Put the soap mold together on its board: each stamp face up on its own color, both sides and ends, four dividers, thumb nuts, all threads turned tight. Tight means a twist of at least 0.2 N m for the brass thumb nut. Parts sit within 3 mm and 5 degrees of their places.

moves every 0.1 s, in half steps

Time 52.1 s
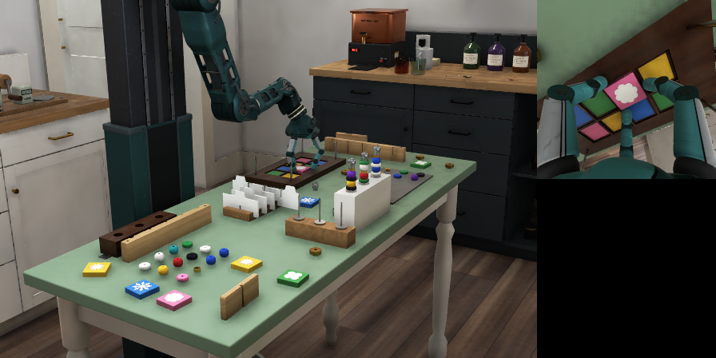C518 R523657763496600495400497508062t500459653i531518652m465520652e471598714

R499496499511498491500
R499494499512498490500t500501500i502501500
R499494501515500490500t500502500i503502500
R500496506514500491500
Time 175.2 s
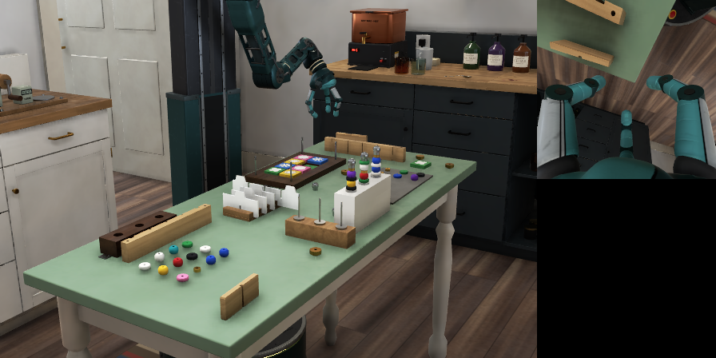C518 R550636866512599503427507568069t500457652i536521652m463521652e497594814

B515501561
B514501555
R504500493 B513500548
B511500541
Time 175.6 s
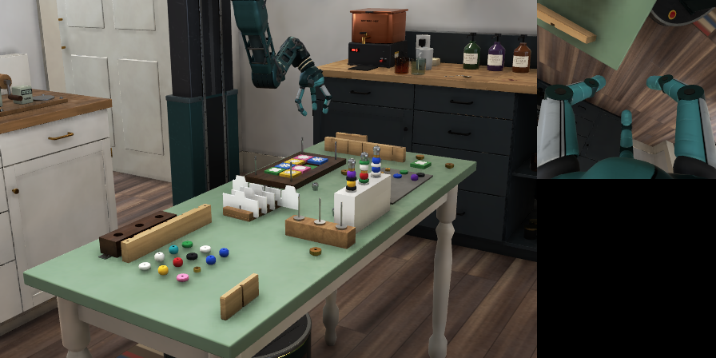C518 R542636873511599505417507556069t500457652i536521652m463521652e497594815

B509500536
B507500530
B505500521
B503500512
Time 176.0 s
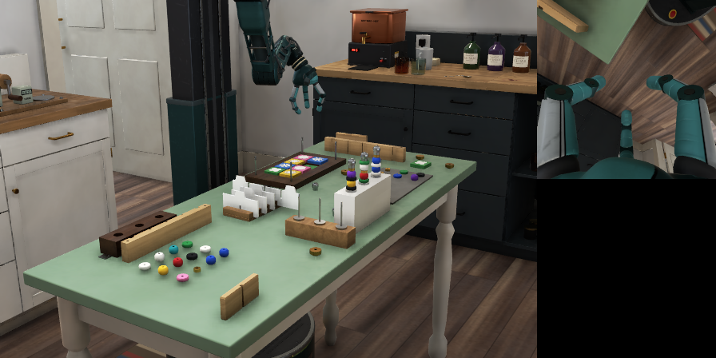C518 R536634875511599507412506548069t500457652i536521652m463521652e498592820

R505512515
R502504499500502500500
hold
hold
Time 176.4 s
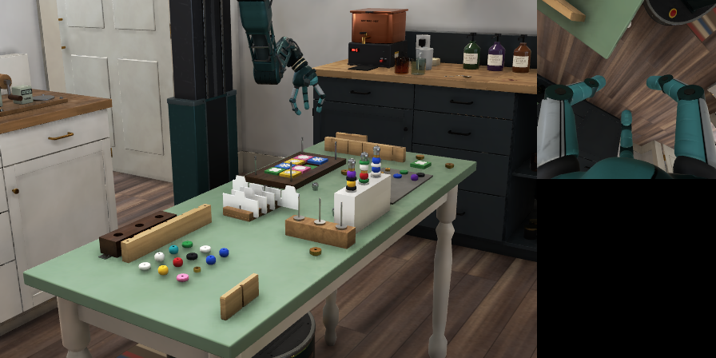C518 R536636879510599506412506547069t500457652i536521652m463521652e498592820

hold
hold
hold
hold
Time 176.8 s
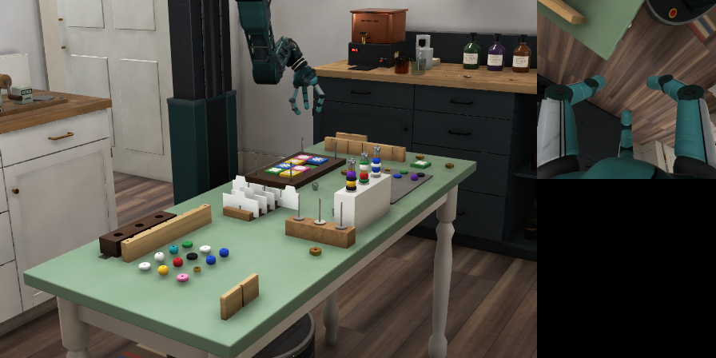C518 R536636879511599506412507547069t500457652i536521652m463521652e498592820

hold
hold
R510494494
R529492491500498500500
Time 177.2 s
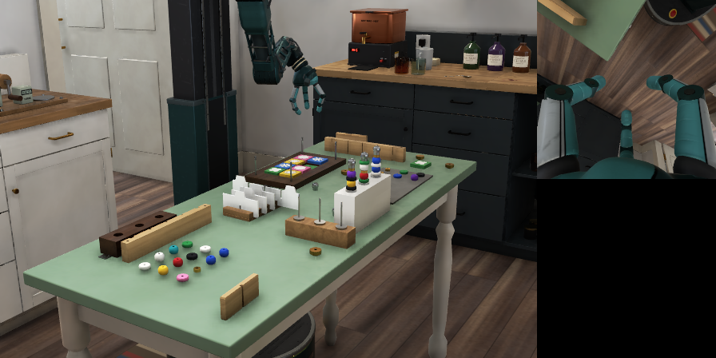C518 R537635878511599506412506547069t500457652i536521652m463521652e499592820

R553494482498496501500
R571496472498494501500
R586496462500492503500
R592498454500492503500
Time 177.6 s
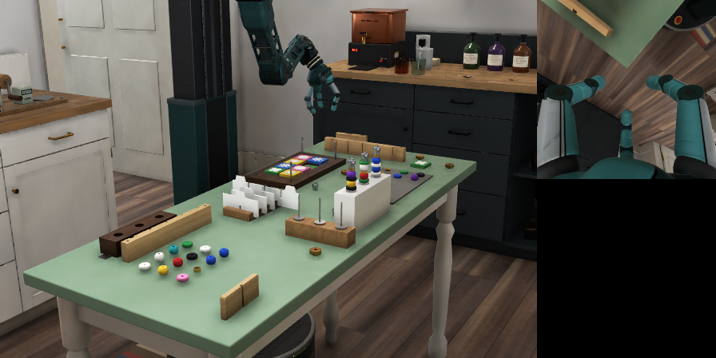C518 R552634872508599506410505543069t500457652i536521652m463521652e505592817

R591500450498492501500
R590500445498492501500
R586502441498494501500
R585504436498494501500
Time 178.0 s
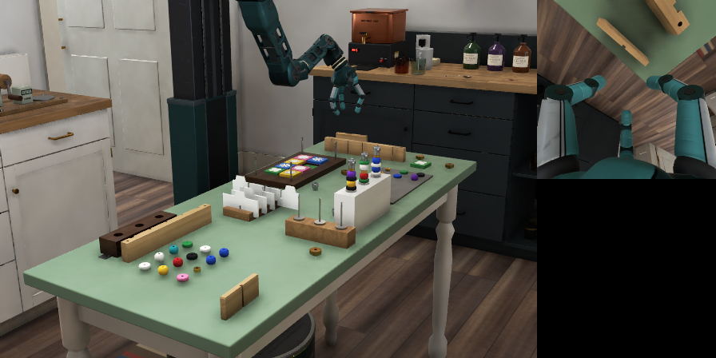C518 R572633861506600505408504538069t500457652i536521652m463521652e514592812

R581508432498492501500
R577508427499492498500
R572510424497494500500
R569514424498494501500
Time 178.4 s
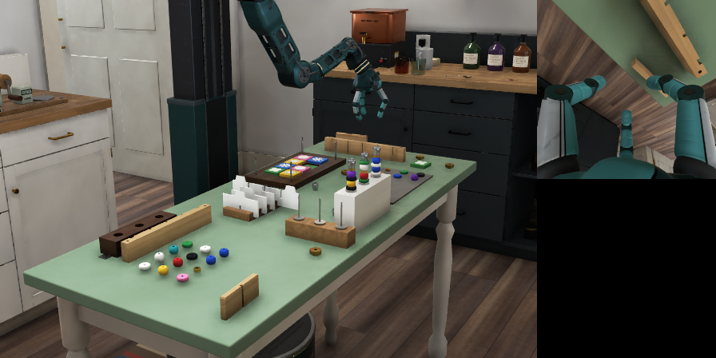C518 R589635845504600504406503533069t500457652i536521652m463521652e521592805

R566516421498492501500
R563518416498492501500
R560520413498494501500
R554520412499494498500
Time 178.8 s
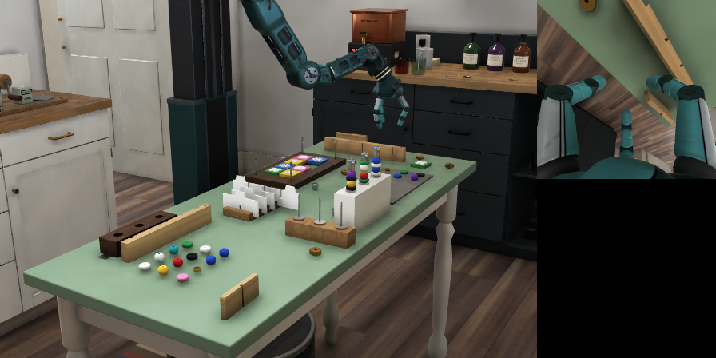C518 R604639827502600503404501527069t500457652i536521652m463521652e528592798

R550520411499494498500
R545522407498494501500
R542522404498494501500
R539524404497494500500
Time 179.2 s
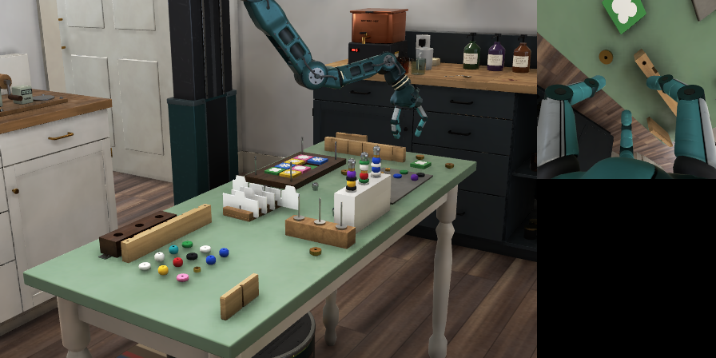C518 R614644807501600502403500523069t500457652i536521652m463521652e533591789

R532526408497494500500
R527528414498494501500
R520526428500494500500
R514522442499496498500
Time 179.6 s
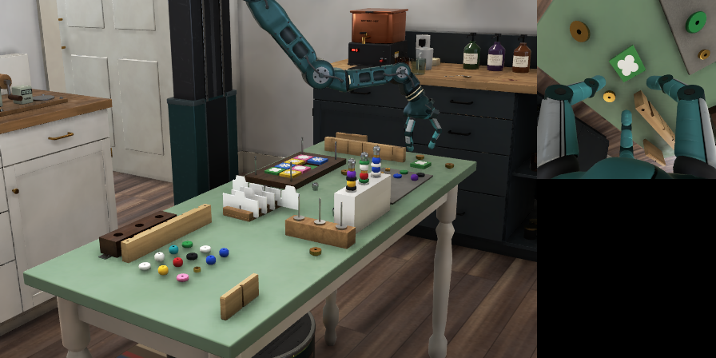C518 R620649790500600501402500519069t500457652i536521652m463521652e538589781

R506520461
R503514479
R501508492
hold
